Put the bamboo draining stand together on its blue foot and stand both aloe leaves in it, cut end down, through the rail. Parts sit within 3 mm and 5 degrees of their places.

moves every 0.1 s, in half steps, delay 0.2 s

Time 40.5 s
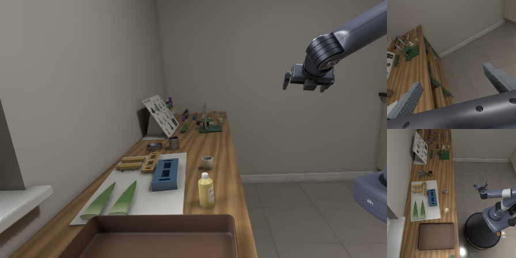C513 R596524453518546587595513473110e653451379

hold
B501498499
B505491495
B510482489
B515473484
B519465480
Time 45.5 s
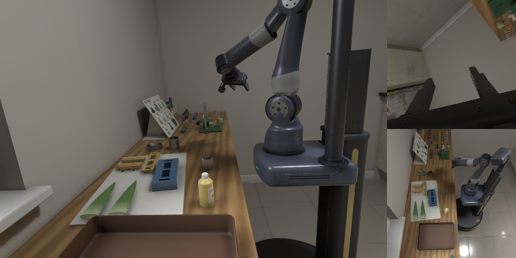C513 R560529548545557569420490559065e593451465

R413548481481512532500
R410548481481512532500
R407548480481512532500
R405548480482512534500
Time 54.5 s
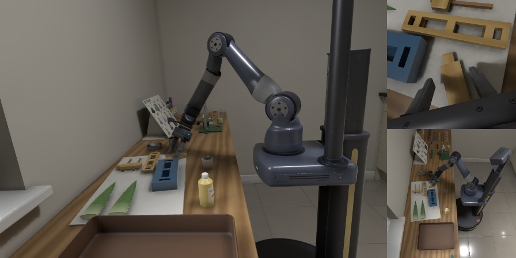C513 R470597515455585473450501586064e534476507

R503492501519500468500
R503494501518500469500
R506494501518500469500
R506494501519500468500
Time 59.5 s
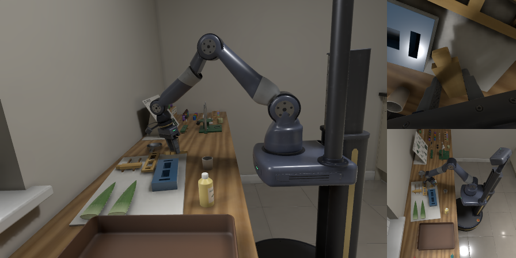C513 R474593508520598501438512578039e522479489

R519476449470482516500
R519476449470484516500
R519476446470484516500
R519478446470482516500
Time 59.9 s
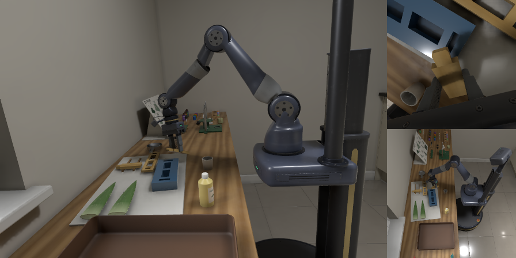C513 R478588497510598482427520565039e530472489

R518478444470482516500
R520476443468484517500
R519476442469484518500
R517478443471484517500
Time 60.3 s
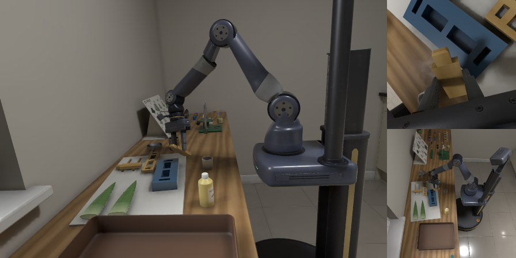C513 R481583486502592461417523551039e535468489

R515478444471482515500
R515478444471482515500
R514480445471484515500
R513482448473486513500
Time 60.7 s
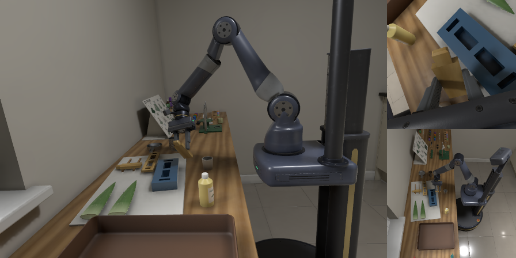C513 R485578473497581442409522535039e538466488

R509484460476488511500
R507488471482490509500
R504494485
hold
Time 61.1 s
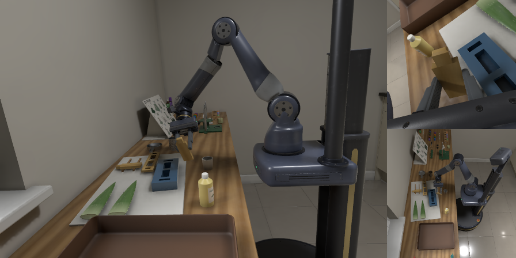C513 R487575462497568427404518521039e536467488

hold
R501498502
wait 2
R483500485493496504500
R463500467486492507500
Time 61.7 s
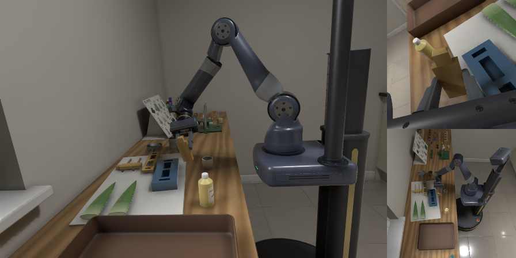C513 R487574460497565424403516518039e536467488

R446500455479488512500
R437500449476486514500
R441502451474486515500
R451506456476488514500
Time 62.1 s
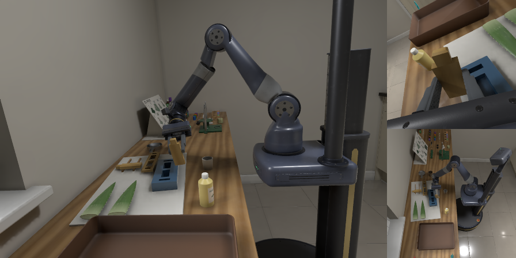C513 R478574453499556417401512509039e529472487

R467508469479490512500
R479510480482492509500
R491516489488494508500
R497522495493498504500
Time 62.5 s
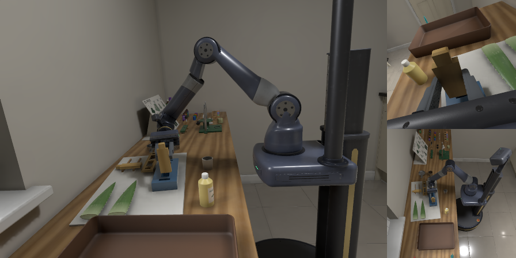C513 R468576444502542409400503499039e518483486

R502526499
R503528501
R501530502
R501530502
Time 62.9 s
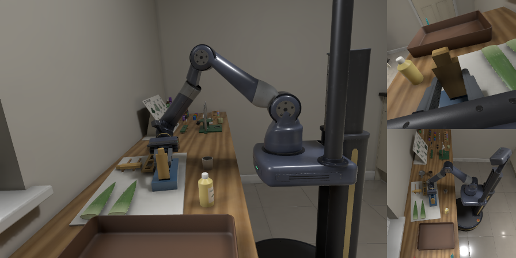C513 R467581443503537407400500497039e513489487

R503526501
R503518501
R502508499
hold
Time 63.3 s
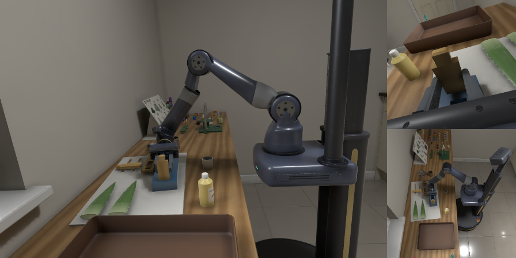C513 R468587443503537407400501497039e510493488

hold
R503498501
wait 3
R502498499500500500513
hold
hold
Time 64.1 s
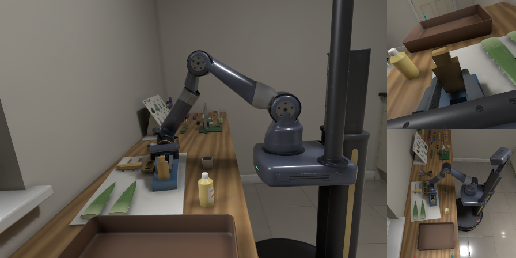C513 R467588443503538407400500497039e510494488

R501498502
R500498507
R500494522
R496488534500504500500
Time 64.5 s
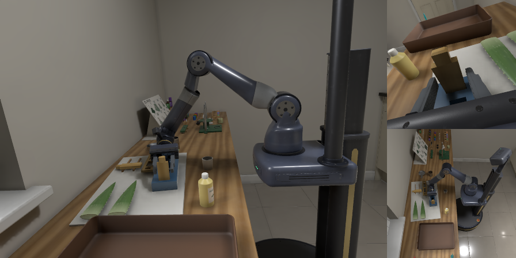C513 R467588443503538407400501497052e510494488

R490486543502514499500
R484490544503522498512
R479494541503528498500
R473496535504534495500
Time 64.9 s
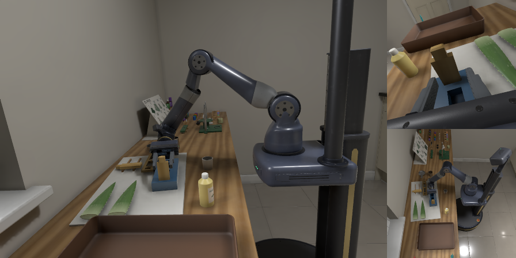C513 R466586451497538408400501504052e512493491

R469498533504538495500
R468500531505538497500
R466500532505538497500
R465498533505538497500
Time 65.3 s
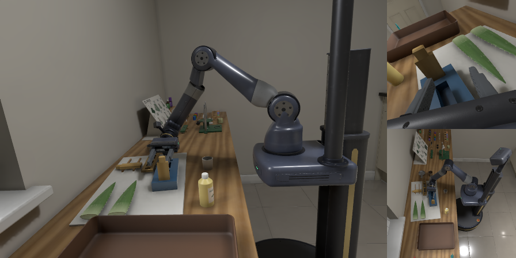C513 R459585459475541413405504530064e515489495

R466500535504538495500
R466500535504540495500
R466500535507540496500
R467500537507538496500
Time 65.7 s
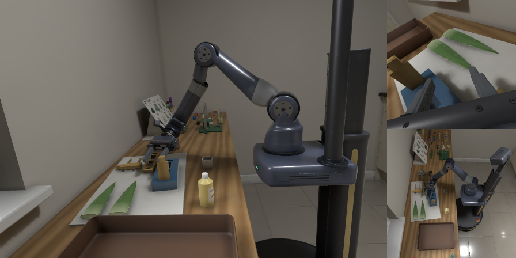C513 R451586466453545424417506555064e518486496

R465498538505538497500
R466500539505538497500
R468500538505538497500
R467500541504538495500
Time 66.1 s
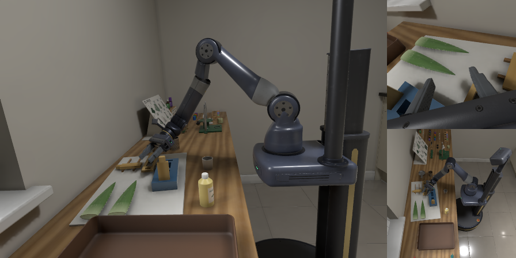C513 R443586474435550443437506577064e520483494

R466500542504540495500
R467500544507540496500
R469500543507538496500
R468498546505538497500
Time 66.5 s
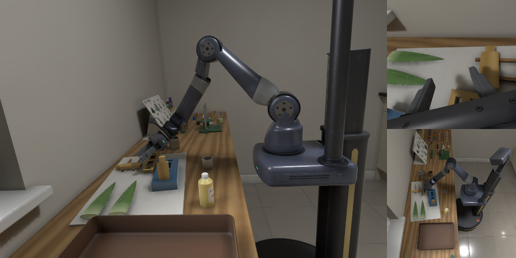C513 R436586483423554465462505592064e521481491

R468498546505538497500
R473498542505534497500
R481498532503526498500
R487496523503518498500
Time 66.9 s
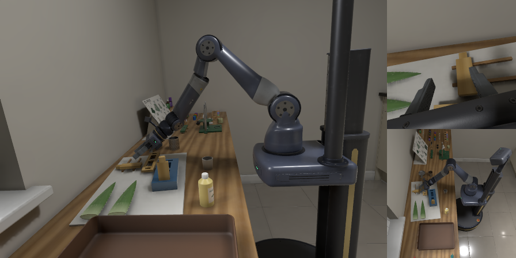C513 R429587493419558490488502599064e520481488

hold
R499496503500502500500
hold
hold
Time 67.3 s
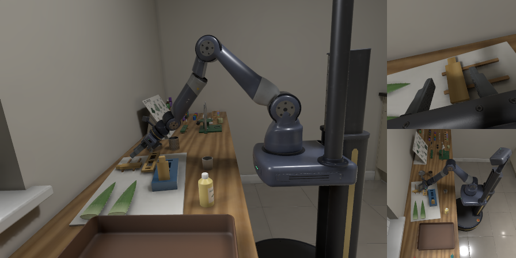C513 R427586497419559499499500600064e519481486

R503498501
hold
R501498502
R501496502
hold
R503498501
hold
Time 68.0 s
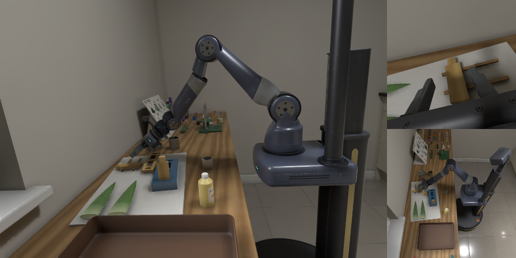C513 R426586497419559499499500600064e519481486

R501500502
R490506499
R476516500
R468528500
R470536498500502500500
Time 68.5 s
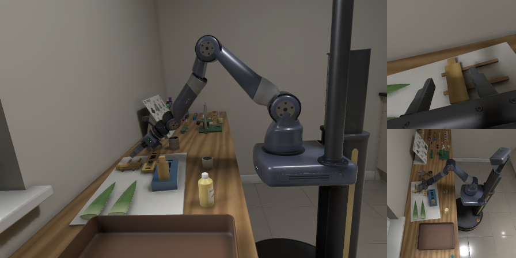C513 R426587497419559499499500600064e519482486

R478540500
R490538499
R498532501
R500524500
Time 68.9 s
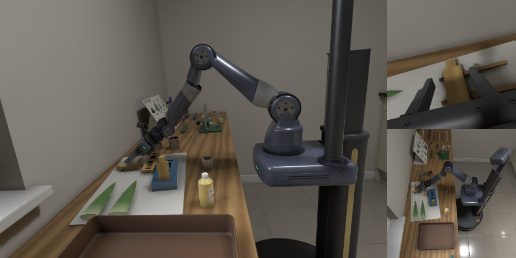C513 R419594497420559500500500600064e513489487

R503512501
hold
R503498501
R501498502500500500464
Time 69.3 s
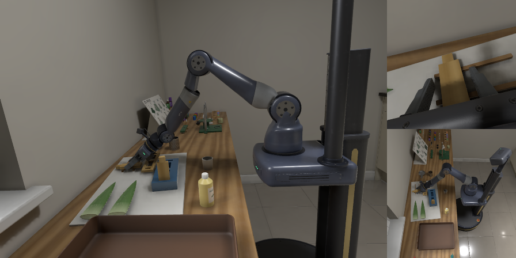C513 R419600497419559500500500600064e510494487

hold
R503498501
hold
hold
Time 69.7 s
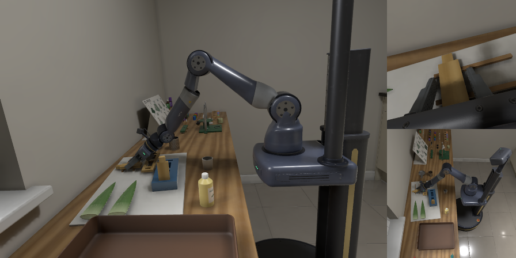C513 R419600497419559500500500600051e510494487

hold
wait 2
R507484500500498500500
R514472500500496500500
R532460500500492500500
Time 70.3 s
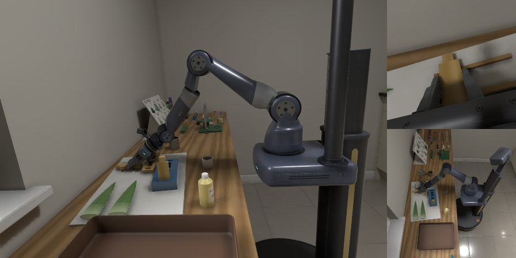C513 R419600497419559500500500600039e510494487

R551458504500486500500
R573460511500482500500
R588470520500478500500
R595482530498476501500
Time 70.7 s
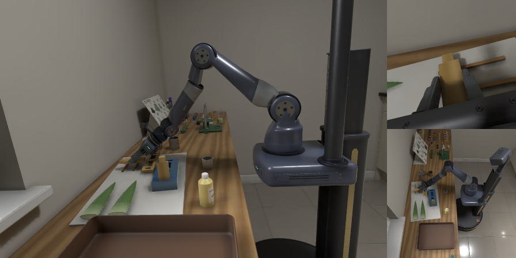C513 R425593497420559495494500600039e516486489

R601492539498476501500
R599502544500476500500
R596512546500476500500
R586520546500474500500
